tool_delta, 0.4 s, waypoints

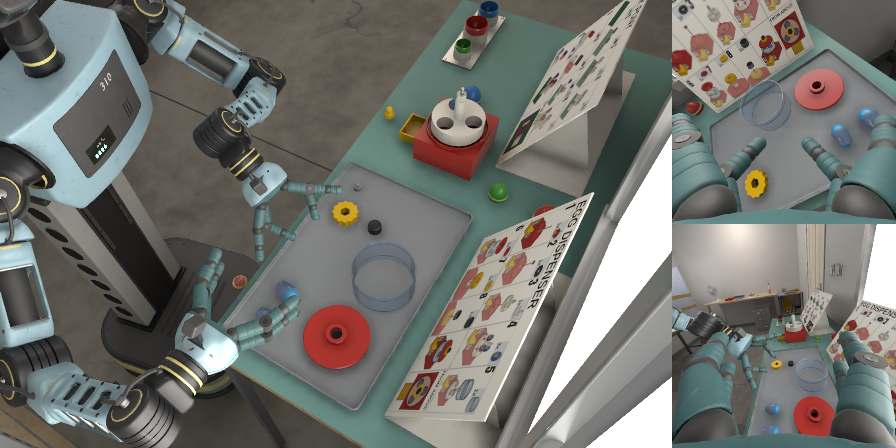R -171 731 382, 52 7 85, 84 13 -53, 112, tips 19 -66 131, 19 66 131, -19 66 131, -19 -66 131. L -127 892 584, 60 62 -50, -79 37 -49, 112, tips 19 92 115, 19 -93 114, -19 -28 131, -19 28 131. Base. Camera 1061, -6 83 55, 100 7 0

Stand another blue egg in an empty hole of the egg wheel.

R500500500 L486590535504506444500i500500500m500500500r500501500 B500500500
